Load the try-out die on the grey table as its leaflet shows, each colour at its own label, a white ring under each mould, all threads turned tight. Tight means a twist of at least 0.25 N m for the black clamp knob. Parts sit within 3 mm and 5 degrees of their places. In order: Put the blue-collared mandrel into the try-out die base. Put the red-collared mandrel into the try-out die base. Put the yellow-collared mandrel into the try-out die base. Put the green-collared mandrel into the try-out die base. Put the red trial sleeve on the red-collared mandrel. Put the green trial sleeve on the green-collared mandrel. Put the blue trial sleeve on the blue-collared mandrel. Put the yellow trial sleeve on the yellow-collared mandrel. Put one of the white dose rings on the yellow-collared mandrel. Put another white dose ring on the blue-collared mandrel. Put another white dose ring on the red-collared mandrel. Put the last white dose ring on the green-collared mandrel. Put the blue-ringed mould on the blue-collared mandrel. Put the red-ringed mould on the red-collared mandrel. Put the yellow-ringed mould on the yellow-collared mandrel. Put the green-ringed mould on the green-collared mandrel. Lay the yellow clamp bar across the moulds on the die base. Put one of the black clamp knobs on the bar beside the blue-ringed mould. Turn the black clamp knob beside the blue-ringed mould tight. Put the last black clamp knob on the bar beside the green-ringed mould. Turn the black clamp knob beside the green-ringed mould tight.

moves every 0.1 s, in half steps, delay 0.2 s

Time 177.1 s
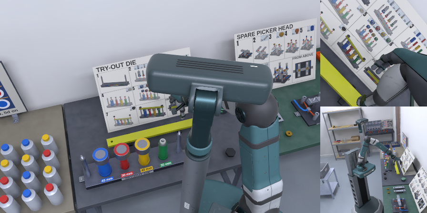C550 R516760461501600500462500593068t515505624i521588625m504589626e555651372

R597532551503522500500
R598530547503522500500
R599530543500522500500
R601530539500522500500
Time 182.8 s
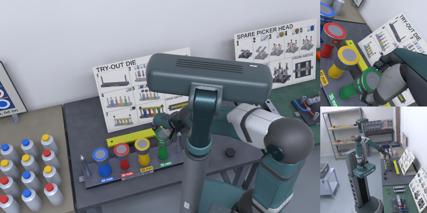C550 R498748420500600500436501577051t515514625i521580625m503579625e565644345

R498516499500498500500
R498520499
R501520498
R501520498502500501500
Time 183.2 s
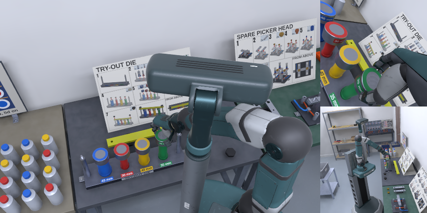C550 R497750419500600500435501576051t515514625i521580625m503579625e564644346

R500518500t500519496m501493499
R500510500
hold
hold
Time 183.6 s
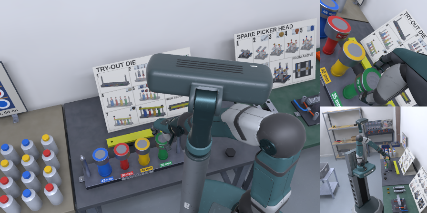C550 R497755419500600500435500576051t515514624i521580625m504579625e562645349

hold
R501500498t500515498i499491499m501495499
Rt500505500i500497500m500498500
Rt500499500i500501500m500501500
Rt500497500i500503500m500503500
Rt500495500i500505500m500505500
Rt501494500i500506500m500507500
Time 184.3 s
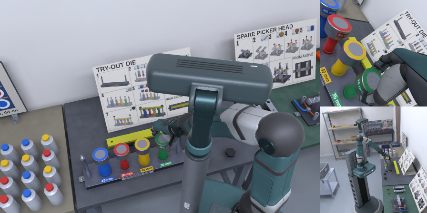C550 R497756419500600500435500576053t514513624i521581625m504580625e561645349

Rt501496500i500504500m500504500
Ri500501500m500501500
R500498500
R499484502
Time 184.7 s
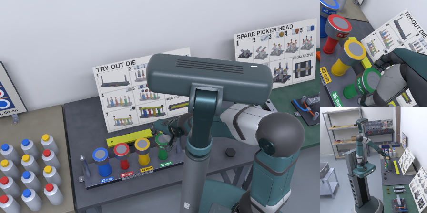C550 R497756419500600500435500576065t515507624i521587625m504587625e561645349

R498464506
R494444521500502500500t500501500
R489436537497506500500t500506500i500495500m500495500
R484462549493514505500
